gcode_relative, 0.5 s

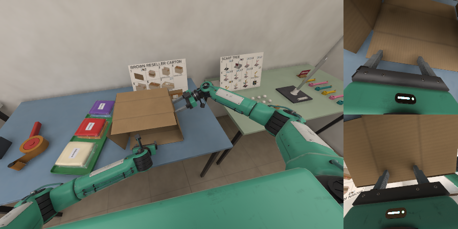R 658 -149 152, 1 87 -49, -100 1 0, 70. L 513 63 19, 73 0 -68, 0 -100 0, 100. Base. Head -11 49. Camera 130 -17 699, 65 -13 -75, -20 -98 0

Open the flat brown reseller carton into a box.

T1 G91 G1 X1.1 Y54.0 Z-28.0
T2 G91 G1 X0.1 Y0.5 Z-0.1
